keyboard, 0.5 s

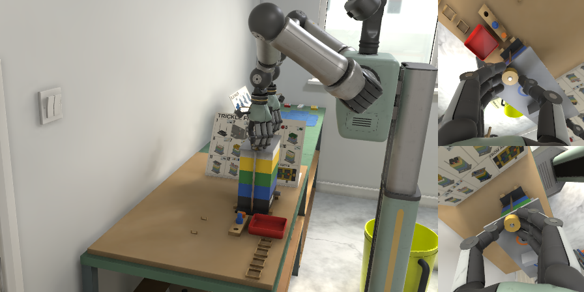R 207 449 1716, 0 100 0, 75 0 -67, 26, tips 0 -21 145, 23 18 147, 0 23 148, -23 18 147. L 151 448 1514, 0 100 0, -46 0 89, 27, tips 0 22 145, 23 -17 146, 0 -23 147, -23 -19 146. Base. Camera 739, 1 29 96, 100 -4 0

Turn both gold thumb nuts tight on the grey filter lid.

R> d3 w2 e58 x15 middle 0 1 0 L> d2 s1 e58 x18 thumb 0 -8 -3 index 0 3 -1 middle 0 4 -2 ring 0 3 -1
